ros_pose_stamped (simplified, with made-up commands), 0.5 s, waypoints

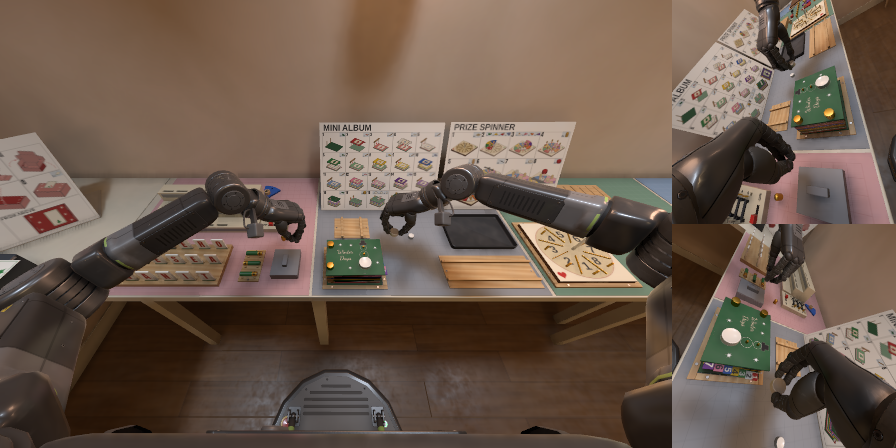R 497 -167 110, 1 0 -100, 41 91 0, 17, tips 15 28 125, 24 61 126, 6 59 125, -10 42 56, -22 42 51. L 465 116 115, 0 0 -100, -50 87 0, 0, tips 15 -42 124, 24 -51 125, 6 -50 125, -10 -41 60, -22 -41 55. Base. Head 0 47. Camera 85 0 602, 66 0 -75, 0 -100 0
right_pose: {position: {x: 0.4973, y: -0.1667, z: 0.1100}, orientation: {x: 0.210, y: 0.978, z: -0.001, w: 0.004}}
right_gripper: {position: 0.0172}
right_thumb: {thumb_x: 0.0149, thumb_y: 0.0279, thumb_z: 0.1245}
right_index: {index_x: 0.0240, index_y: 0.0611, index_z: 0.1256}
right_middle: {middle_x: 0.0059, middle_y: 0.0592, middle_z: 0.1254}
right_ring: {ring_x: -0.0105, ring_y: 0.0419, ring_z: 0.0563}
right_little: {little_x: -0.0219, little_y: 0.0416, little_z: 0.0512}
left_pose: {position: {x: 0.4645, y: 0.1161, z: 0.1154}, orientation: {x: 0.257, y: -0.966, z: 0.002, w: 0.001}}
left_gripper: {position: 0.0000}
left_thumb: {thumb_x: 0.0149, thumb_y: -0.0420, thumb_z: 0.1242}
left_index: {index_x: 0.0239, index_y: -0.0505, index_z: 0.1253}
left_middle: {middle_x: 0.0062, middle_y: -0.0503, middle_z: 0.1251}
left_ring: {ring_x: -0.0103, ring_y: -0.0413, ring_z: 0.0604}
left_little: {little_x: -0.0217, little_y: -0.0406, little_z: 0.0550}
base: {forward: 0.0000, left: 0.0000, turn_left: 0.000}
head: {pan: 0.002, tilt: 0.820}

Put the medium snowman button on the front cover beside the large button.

right_pose: {position: {x: 0.4451, y: -0.0805, z: 0.1041}, orientation: {x: 0.087, y: 0.996, z: 0.000, w: 0.000}}
right_gripper: {position: 0.0023}
right_thumb: {thumb_x: 0.0159, thumb_y: 0.0424, thumb_z: 0.1211}
right_index: {index_x: 0.0226, index_y: 0.0537, index_z: 0.1234}
right_middle: {middle_x: 0.0057, middle_y: 0.0522, middle_z: 0.1223}
right_ring: {ring_x: -0.0107, ring_y: 0.0421, ring_z: 0.0562}
right_little: {little_x: -0.0212, little_y: 0.0408, little_z: 0.0519}
left_pose: {position: {x: 0.4644, y: 0.1169, z: 0.1148}, orientation: {x: 0.257, y: -0.966, z: 0.002, w: 0.001}}
left_thumb: {thumb_x: 0.0151, thumb_y: -0.0453, thumb_z: 0.1230}
left_index: {index_x: 0.0235, index_y: -0.0488, index_z: 0.1245}
left_middle: {middle_x: 0.0060, middle_y: -0.0483, middle_z: 0.1241}
left_ring: {ring_x: -0.0105, ring_y: -0.0415, ring_z: 0.0601}
left_little: {little_x: -0.0213, little_y: -0.0406, little_z: 0.0552}
